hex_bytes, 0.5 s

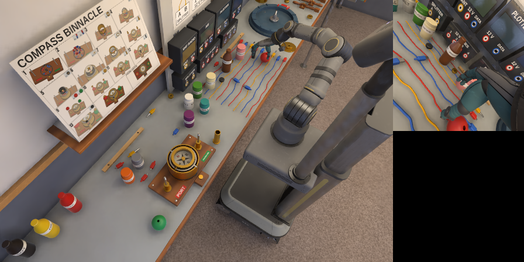R 359 968 1096, -2 100 -2, -91 0 41, 70, tips 13 -2 104, 20 81 106, 5 80 105. Base. Camera 1069, 1 85 53, 100 -1 0

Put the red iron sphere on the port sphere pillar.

51275F8A380C7BE943228800800800800800800800800800800800800
